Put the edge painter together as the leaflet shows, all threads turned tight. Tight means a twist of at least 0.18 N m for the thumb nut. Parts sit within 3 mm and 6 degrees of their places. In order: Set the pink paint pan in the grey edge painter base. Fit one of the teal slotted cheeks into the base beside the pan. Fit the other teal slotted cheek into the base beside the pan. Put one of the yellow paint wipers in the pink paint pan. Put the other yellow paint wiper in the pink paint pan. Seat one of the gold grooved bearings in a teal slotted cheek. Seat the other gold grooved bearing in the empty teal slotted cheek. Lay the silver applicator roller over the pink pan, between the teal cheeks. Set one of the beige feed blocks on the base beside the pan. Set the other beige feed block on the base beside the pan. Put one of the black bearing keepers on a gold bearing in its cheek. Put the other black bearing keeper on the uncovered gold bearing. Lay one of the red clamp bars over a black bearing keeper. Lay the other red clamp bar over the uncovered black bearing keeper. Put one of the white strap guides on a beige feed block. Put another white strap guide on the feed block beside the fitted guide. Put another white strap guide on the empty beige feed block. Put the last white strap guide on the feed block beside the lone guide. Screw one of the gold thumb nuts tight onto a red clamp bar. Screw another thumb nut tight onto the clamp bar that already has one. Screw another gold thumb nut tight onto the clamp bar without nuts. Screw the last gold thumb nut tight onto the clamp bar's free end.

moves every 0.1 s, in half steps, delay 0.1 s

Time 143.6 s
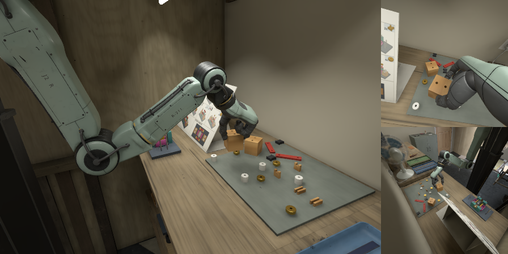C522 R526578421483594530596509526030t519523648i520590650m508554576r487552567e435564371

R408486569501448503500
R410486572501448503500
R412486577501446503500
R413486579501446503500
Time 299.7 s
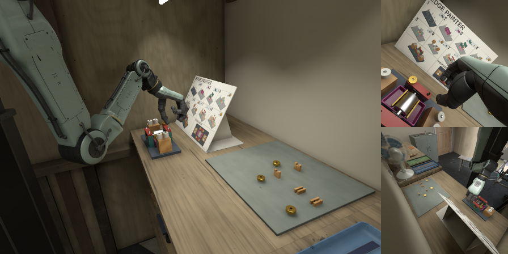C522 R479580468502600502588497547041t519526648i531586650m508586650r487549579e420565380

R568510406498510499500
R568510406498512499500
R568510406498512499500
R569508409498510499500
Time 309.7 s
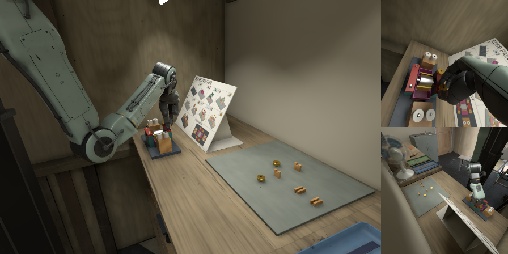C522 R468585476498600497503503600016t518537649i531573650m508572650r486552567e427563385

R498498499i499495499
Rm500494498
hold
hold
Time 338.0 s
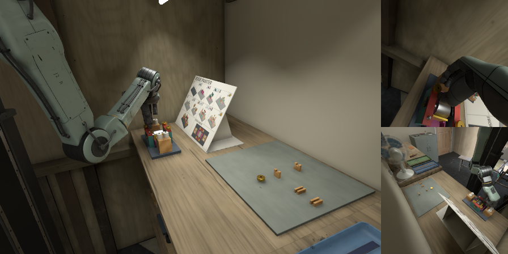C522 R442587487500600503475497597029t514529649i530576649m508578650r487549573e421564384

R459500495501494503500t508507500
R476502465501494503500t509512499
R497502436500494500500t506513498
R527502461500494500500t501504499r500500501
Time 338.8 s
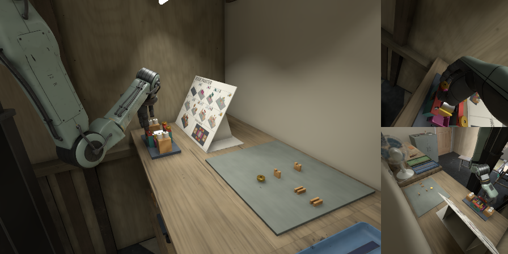C522 R443587480498600504465496594031t521535648i533586651m508584651r487549578e421564382

R470498547500496500500i498487498m500499500
R451496528501494498500m500502501
R458498501501494498500i500499500m500503501r500500501
R458500493500494500500i500502500
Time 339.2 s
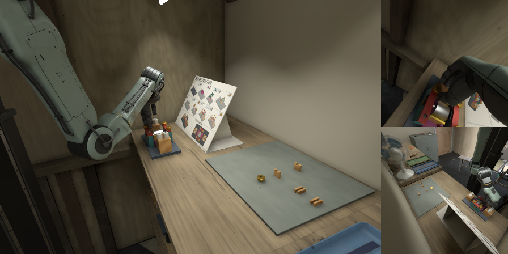C522 R442587486499600503462497592030t515529649i530577650m508578650r487549578e423563387

R461500492501494503500t506507499
R481502462501494503500t508511499
R508504435500494500500t505512498
R533502464500496500500t501504499
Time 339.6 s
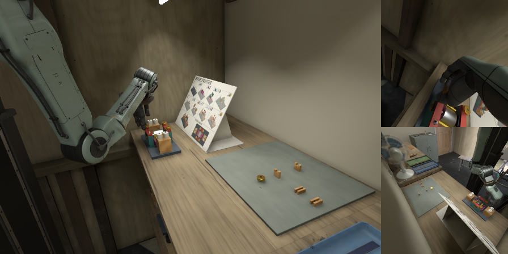C522 R436588482499600503458496591029t520532649i530579650m508579650r487549579e421564383

R551500510t499499500r500500501
R566502524t498497501m499491498
R565504521m498487496
R521502532t499499500i498492499m499491497
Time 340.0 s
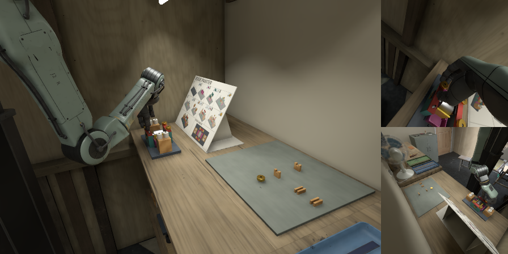C522 R444588480498600504455496589032t521534648i533587651m508584651r487548579e423564384

R467498544i498487498m500499500
R450496526m501502501
R458498499i500499500m501503501
R461500492i500502500
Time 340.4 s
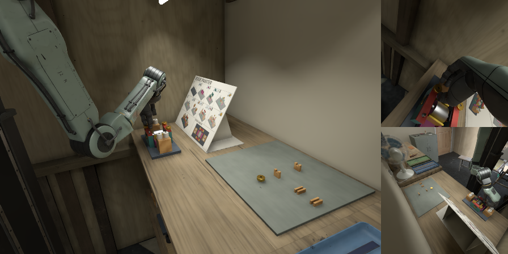C522 R442588487499600503456497590028t516530649i530577650m508577649r487549580e424563389

R461500496t507508499m500501500
R472500502t508512499
R487500506t506514498
Rt503512498
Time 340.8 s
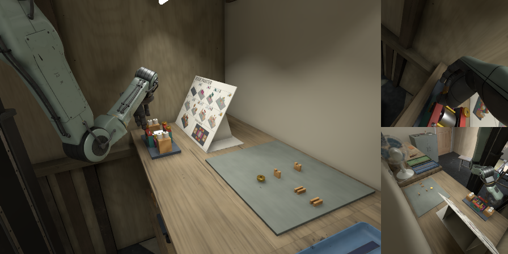C522 R435588485499600503456497590033t520527649i530579650m508579650r487549580e421564386

R501500503
Rt499504499
Rt497501500
R505500477t497499501
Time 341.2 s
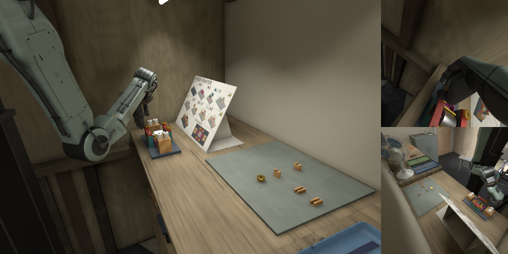C522 R435588486499600503456496590021t523539647i530579650m508579650r487549580e421564386

R515502440t496498501
R529502442t496496501
R543500491t498496500
R556502520t500496500
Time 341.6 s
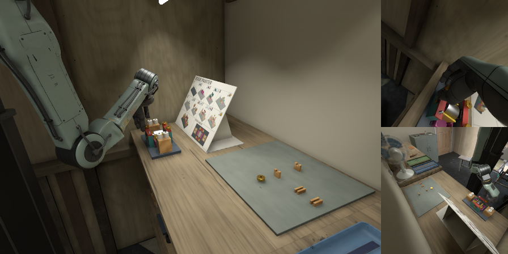C522 R438588477498600504456496590026t520537648i530579650m509585651r487549580e420565380

R572504523m498488497
R546502526m498487497
R489500541i498487498m499496499
R452496537i499490499m500501501
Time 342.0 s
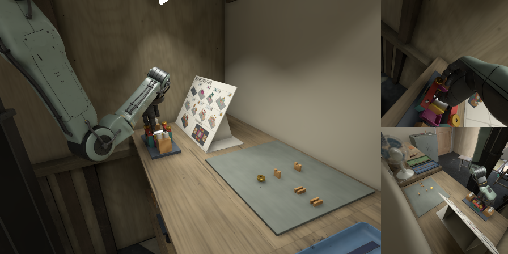C522 R448588484498600503456496590027t519533648i531582650m508577649r487549580e425563388

R451498509i500497500
R459500495i500501500
R459500495t506505500i500502500m500501500
R469502478t508510500
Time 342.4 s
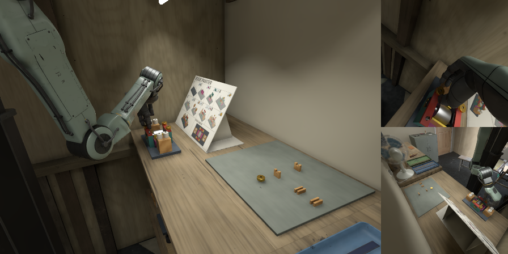C522 R440588486499600503456497590034t513525649i530577650m508579650r487549580e423563387

R491504443t507513499
R519504447t503508499
R542500493t499500500
R560500522
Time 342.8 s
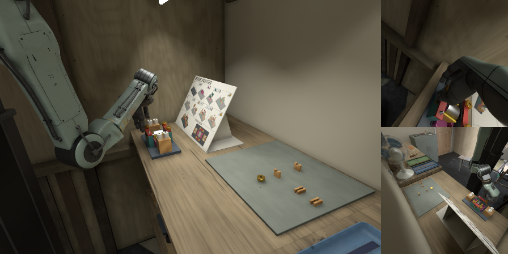C522 R438588477498600504456496590027t521536648i530579650m509586652r487549580e421565381

R575502522m499490497
R546502526m499488497
R489502541t499499500i497487498m500496499
R452498537i499490498m500501500
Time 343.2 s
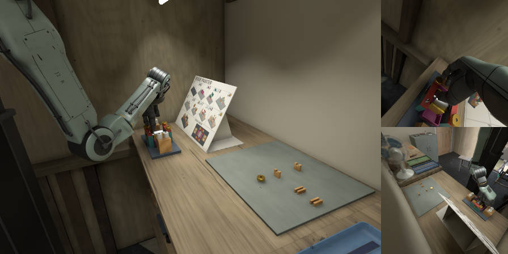C522 R448588484498600503456496590027t520534649i531582650m508577649r487549580e425563388

R453496510i500498500
R460498493i500501501
R458500495t506505500
R469500479t508509499i500501500
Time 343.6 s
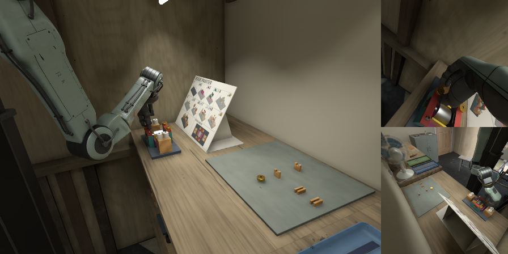C522 R439588485499600503457497590035t513525649i530578650m508579650r487549580e422563386

R491502443t510513499
R519504447
R540502492t500501500
R560502522t498498500
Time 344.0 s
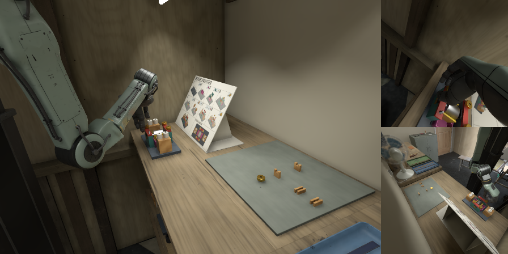C522 R438588477498600504456496590027t522536649i530579650m509585651r487549580e421565381

R577504523m498491498
R546502526m498487497
R492500544t498498500i497488498m500495499
R457498536i498489498m501500500
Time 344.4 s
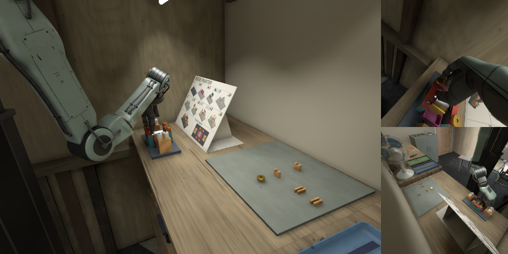C522 R448588482498600503456496590030t520534649i532587651m508578650r487549580e425563387

R453496510i500497499
R460498493i500501500m500503501
R459500495t506504500
R475500492t512507500
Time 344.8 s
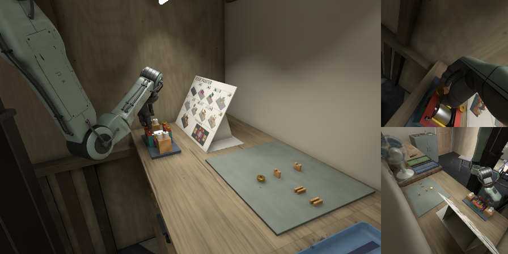C522 R440588486499600503457497590033t508527648i531578649m508579650r487549580e422563387

R508500482t517511500
R523502482t518514500
R517502493t509510499
Rt504506499
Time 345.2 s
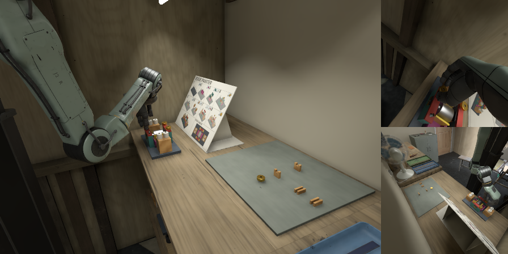C522 R441588483499600503456496590025t524535649i530579650m508579650r487549580e423564385

Rt501503499
R500500500t498502499
Rt494498500i500498500m500496500
Rt494498501i500496501m500494500
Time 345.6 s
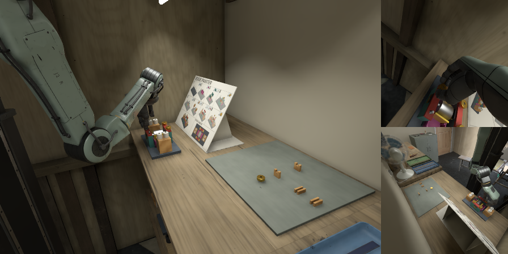C522 R441588483499600503456496590023t526537648i530579650m508579650r487549580e423564385

Rt495498500i500496500
Ri500495500m500494500
Rt498499500i500494500m500499500
Rm500500499
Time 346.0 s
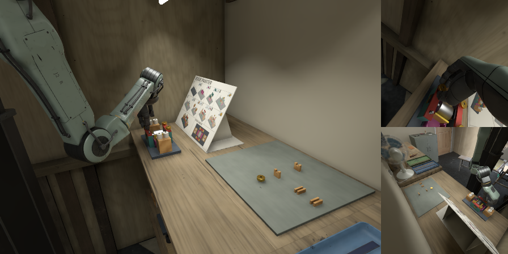C522 R441588483499600503456496590020t520535648i531574650m508573651r487549580e423564385

R500500500500512500500t500504499i500498499m500496498
R501502498500532500500t501515496i499494497m499491496r500500497
R499502497500544500500t502520494i498492496m499489496r500500496
R498500499500548500500i498491496
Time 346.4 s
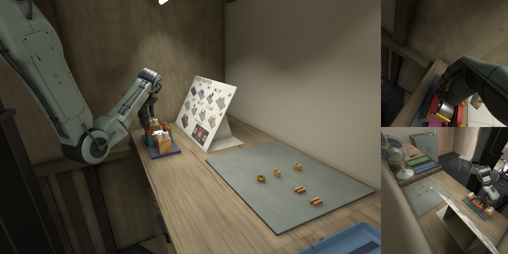C522 R441588483499600503471497596016t518537648i531572650m508572649r487549578e420565381

R500500500500550500500t504516495i498492497r500500497
R502500501503550499500t507517495m500490496r500500497
R502498501503550499500t509520494i498491497m500488495r500500497
R500500500500550500500t510523492i498489496m499487494r500501497
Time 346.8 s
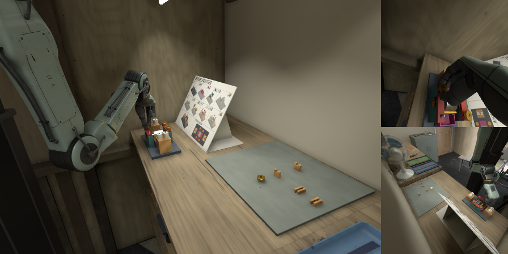C522 R441588483500600504509496600015t514537647i531571649m508572650r487549574e416566375

R498500499500548500500t511524492m499486494r500501497
R496498499500548500500m499487494r500501497
R496498501500550500500i497488496m500491496r500501497
R495498503500550500500
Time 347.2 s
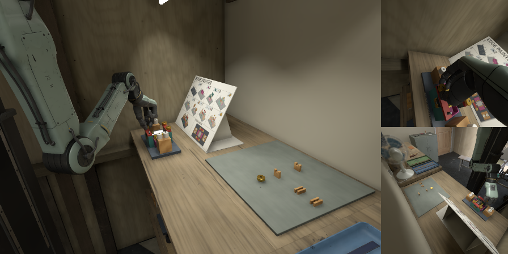C522 R442588483501600503545496589012t514539647i532571649m507568649r487550570e414566375

R495498503500550500500t513524492i497487495r500501498
R497500503498550499500
R497498503498550499500t515524492m500490495r500501499
R497498503500550500500
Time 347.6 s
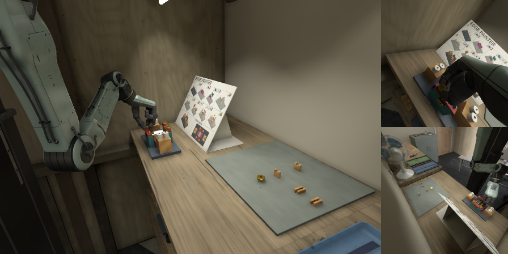C522 R442588483503600503575496566012t513539647i531571649m508568649r487551568e413565379

R497498503500538500500
R497498503498518499500t518524492
hold
hold
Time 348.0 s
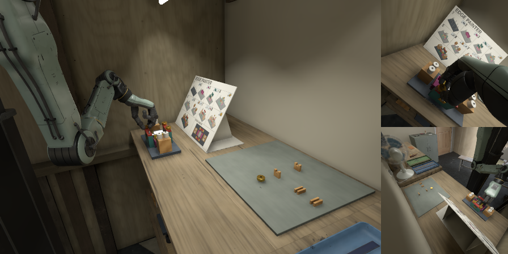C522 R442588482504600502587496549012t512539647i532571649m508569649r486552567e413565383

R500500500500500500500t519525491
hold
Rt520525491i496486495m499490495
hold
